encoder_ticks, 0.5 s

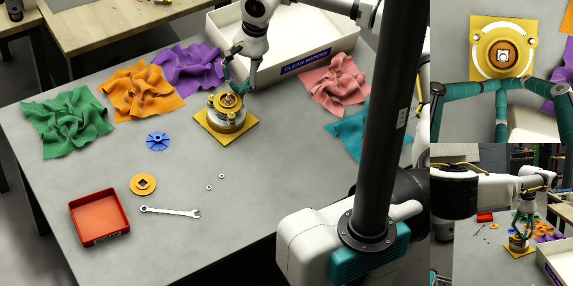R joints 95 39 -90 76 -89 82 -132, 655 -147 92, -2 9 -100, 98 -18 -4, 0, tips 0 -7 198, 6 2 198, -6 3 198. Torso joints 195. Base. Camera -283 482 1468, 49 -30 -82, -45 -89 6
3132,2486,1023,2917,1032,2986,543,0,0,-7,198,6,2,198,-6,3,198,195,0,0,2048

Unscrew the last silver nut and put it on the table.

3124,2486,1031,2916,1027,2991,114,0,0,-6,199,4,1,197,-4,2,198,195,0,0,2048
